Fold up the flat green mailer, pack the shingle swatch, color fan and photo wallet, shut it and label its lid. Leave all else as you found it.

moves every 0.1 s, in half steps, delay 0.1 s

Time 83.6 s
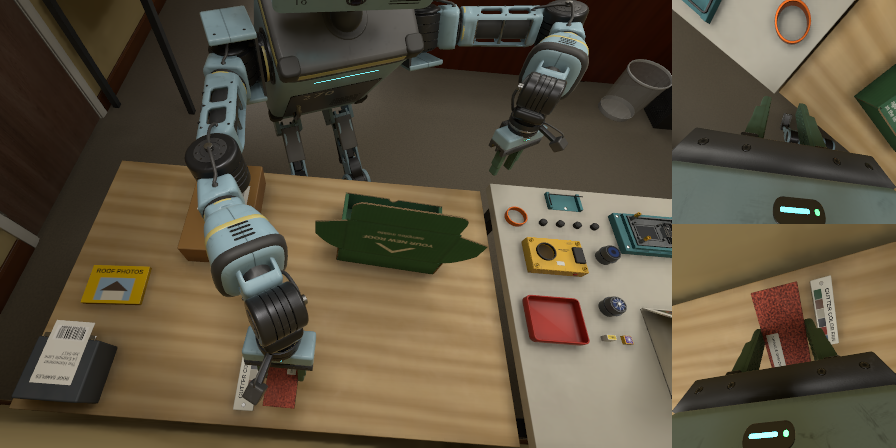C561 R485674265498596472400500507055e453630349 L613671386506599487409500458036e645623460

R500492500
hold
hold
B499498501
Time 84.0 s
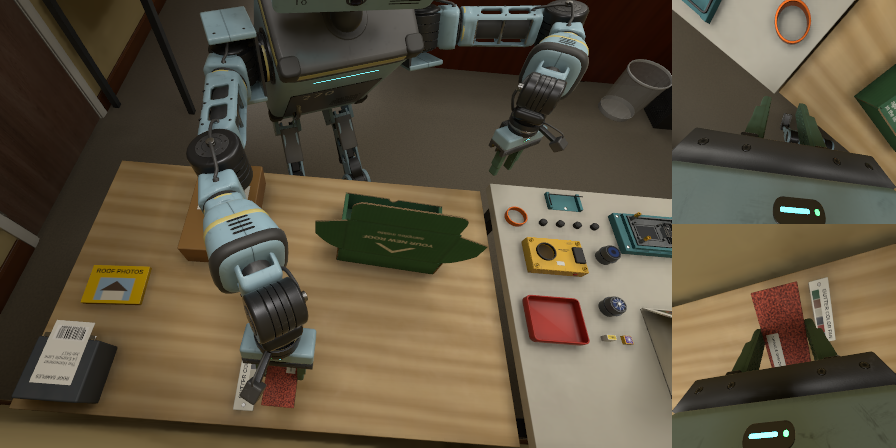C561 R485671265498596472400500507055e454628349 L613671386506599487409500458036e645623460

B496491503
B493483506
B490477509
B490477509
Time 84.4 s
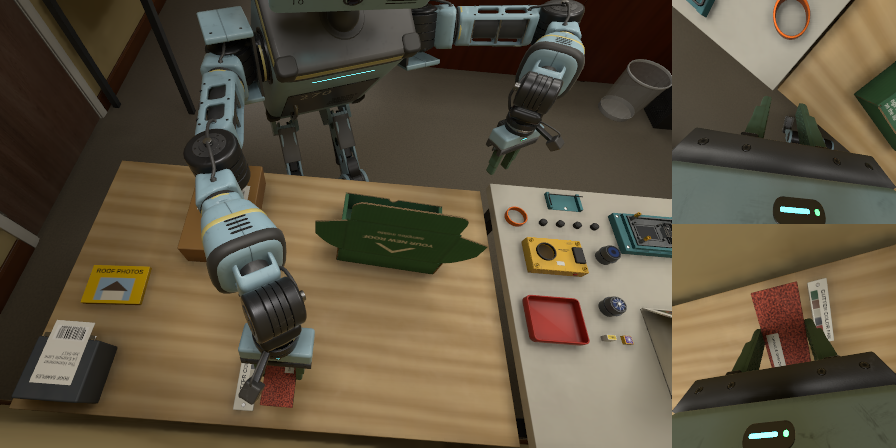C561 R484671265497596472400499506055e451628349 L612672386506599488410500457036e641623462

B492482507
B496491503
hold
hold
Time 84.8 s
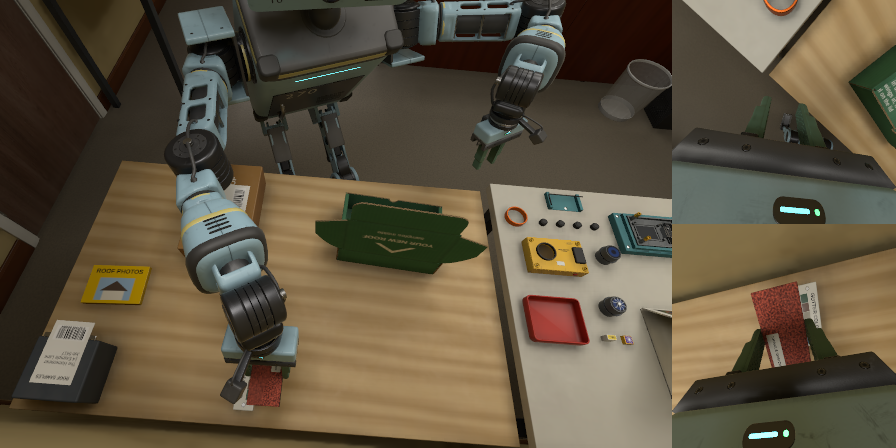C561 R478671265499596472400500504055e445629349 L603671390506599488411500455036e633623465

hold
hold
hold
hold
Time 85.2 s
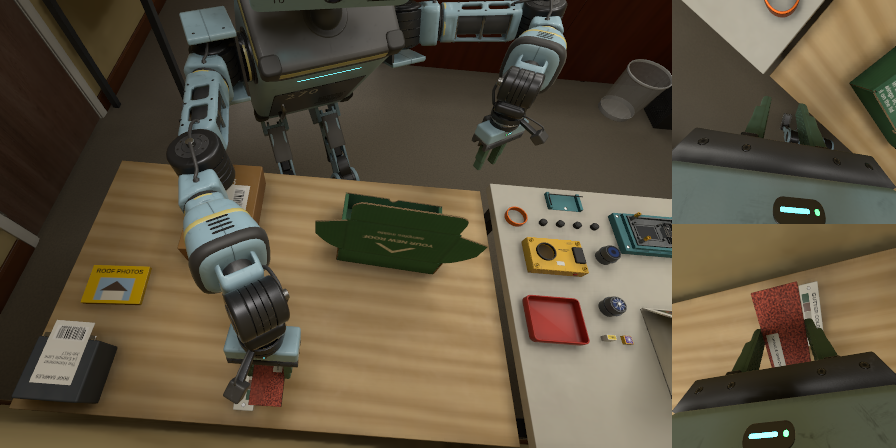C561 R479671265498596472400500504055e446629349 L604671390506599488411500455036e633623465

hold
R497498519500504500500
R494498540500508500500
R487500557500510500500
